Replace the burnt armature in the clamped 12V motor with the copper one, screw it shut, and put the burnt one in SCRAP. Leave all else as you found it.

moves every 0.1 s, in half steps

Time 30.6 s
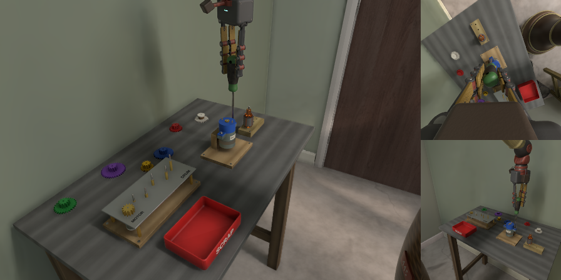C534 R510577449499600500558500419033e574464376

R498498499500394500500
R497498497500382500500
R498498496502380501500
R498498496502380501500
R498498496502378501500
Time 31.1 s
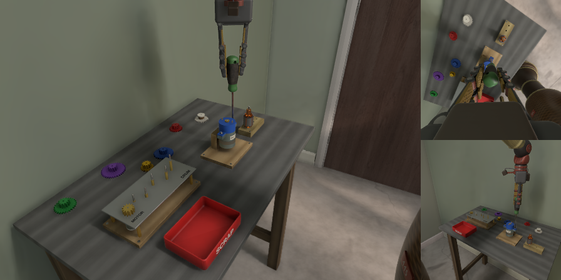C534 R509576449499600500600501507033e573464376

R498498496500378500500
R499498494500380500500
R499498494502380501500
R501498493502380501500
R501498493502380501500
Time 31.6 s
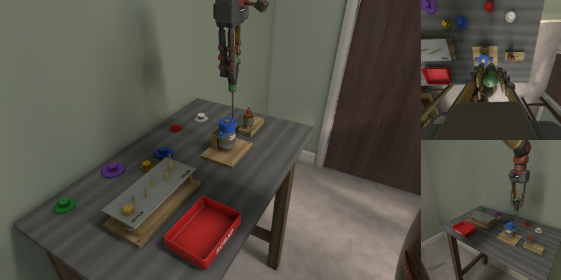C534 R509576448499600500544501590033e573465376

R502498494502380501500
R502498494500380500500
R502498494502380501500
R505498494502378501500
R505498494502378501500
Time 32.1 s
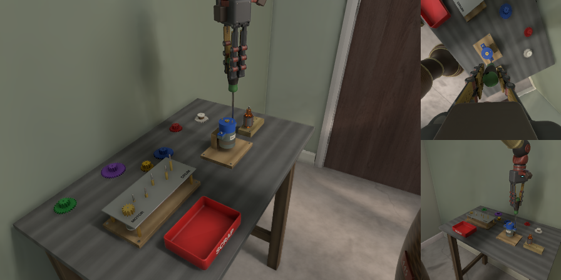C534 R509576447500600499444500583033e573464375

R505498497502380501500
R505498497502380501500
R507498498502380501500
R506498499502380501500
R506498499502380501500
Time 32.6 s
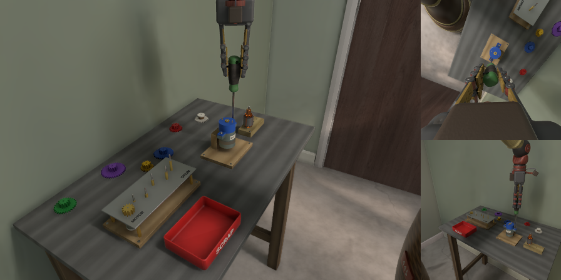C534 R510576447500600499400500504033e574464375

R503498500502386501500
R504498498502426501500
R501498498502468501500
hold
hold
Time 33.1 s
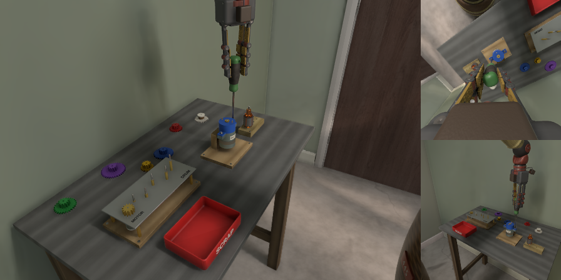C534 R511576447500600500413500452032e574464375

R500500500
R499500502
R497500503
R496500505502502501500
R497500503
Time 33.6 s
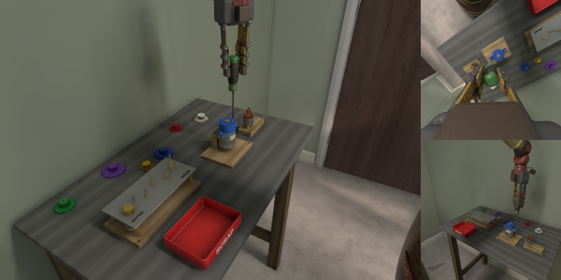C534 R510576448500600499412500452033e573464376

hold
R503500497
R505498494
hold
hold
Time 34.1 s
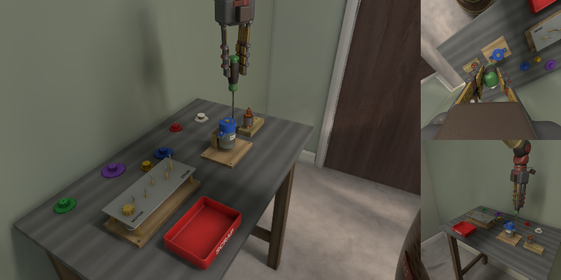C534 R510576448499600500412499452032e574464376

hold
R501492496500502500500
R501486496500510500500
R501484496500548500500
R501488496500590500500
R501494496500616500500
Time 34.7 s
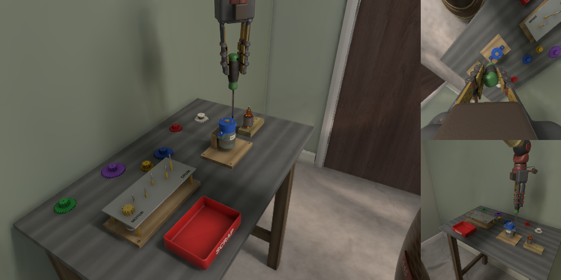C534 R510575448500600500402499481032e574463375

R501494496500620500500
R500494497500620500500
R500496497500620500500
R500496497500620500500
R503496497500620500500
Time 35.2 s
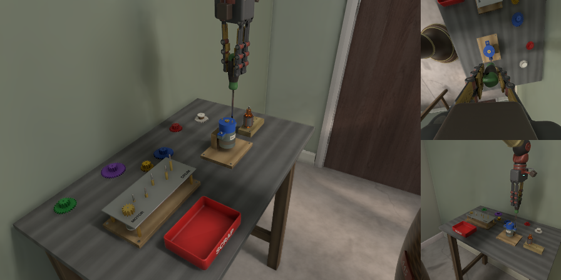C534 R510575447499600500434500575032e574463375

R503496497500620500500
R500496497500620500500
R500496497498620499500
R500494497498620499500
R501496498500620500500
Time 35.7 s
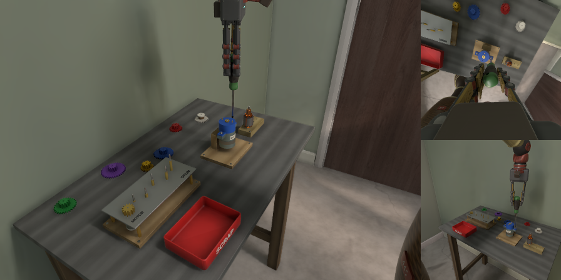C534 R509575447500600500532500595032e574463375

R501496498500620500500
R503496497500620500500
R501496498500620500500
R501496498500620500500
R501496498500620500500
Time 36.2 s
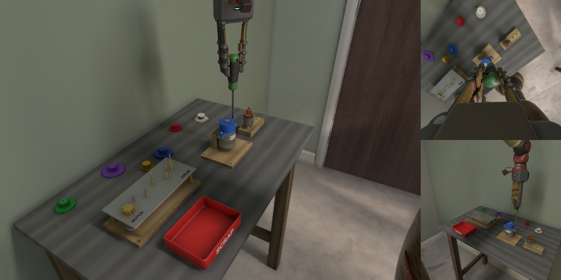C534 R509575448500600500598500521032e574464375

R501496498500620500500
R504496498500620500500
R504496498500620500500
R504494498500616500500
R503496497500598500500
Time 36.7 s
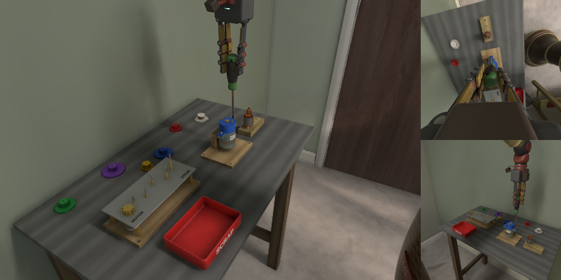C534 R510575448499600500575500434032e574463375

R503498497500572500500
R501504496500540500500
R500508497500512500500
R500506497500480500500
R503500497500450500500
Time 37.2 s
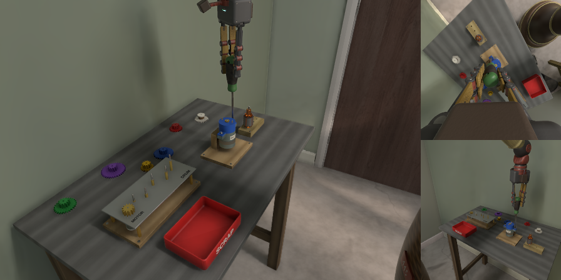C534 R509576448499600499544500410032e573464376

R503498497502418501500
R503498497502394501500
R500498497501382498500
R500498497501380498500
R501498496502378501500
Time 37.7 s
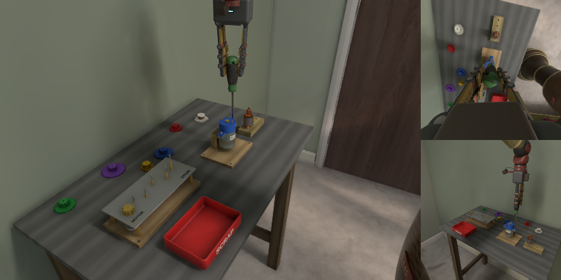C534 R509576448500600499597500476032e573464376

R503498497502378501500
R503498497502380501500
R501498498502380501500
R503498497502380501500
R501498496502380501500
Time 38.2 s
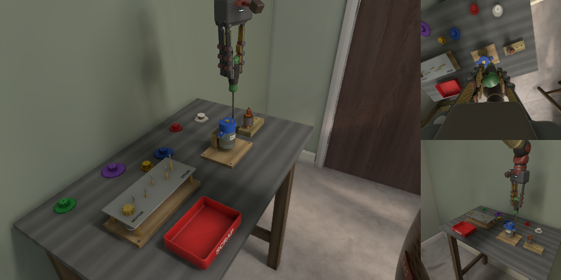C534 R510576448500600499577501564032e573464376

R501498496502380501500
R503498497502378501500
R503498497502378501500
R503498497502380501500
R503498497502380501500
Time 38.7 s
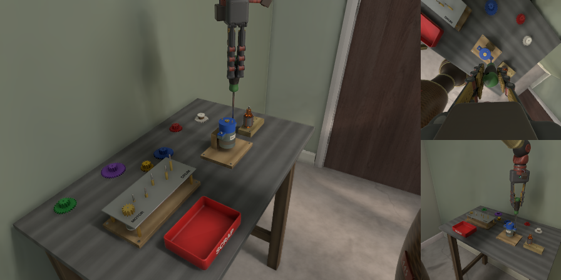C534 R510576447500600500473500596032e573464375

R501498498502380501500
R501498498502380501500
R501498498502380501500
R501498498502380501500
R501498498502380501500
